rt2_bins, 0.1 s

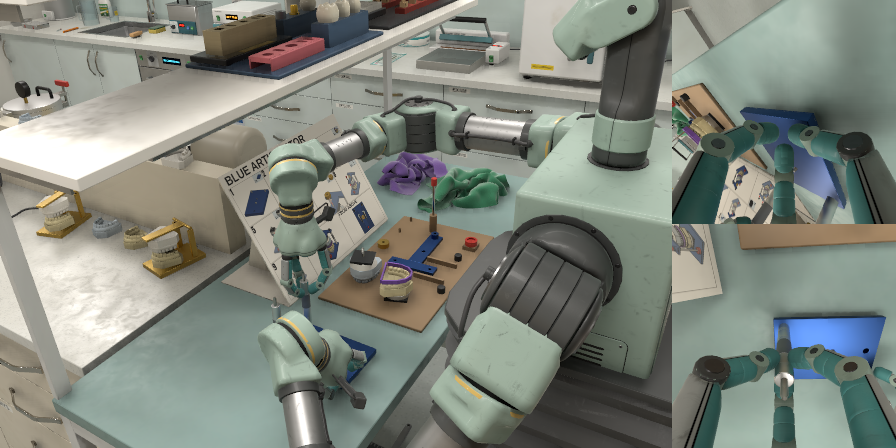R 518 13 109, 0 0 -100, -85 53 0, 10, tips 0 -13 145, 11 6 145, -11 7 145. L 385 95 34, 11 -66 -74, -11 74 -67, 11, tips 0 13 146, 12 -7 146, -12 -6 147. Base. Camera -81 758 763, 50 -72 -48, -84 -54 -6

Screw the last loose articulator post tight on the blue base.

0 128 128 128 128 128 86 254 128 128 128 128 128 128 128 128 128 128 128 128 128 128 128 217 128 128 128 128 128 128 128 128 128 128 128 128
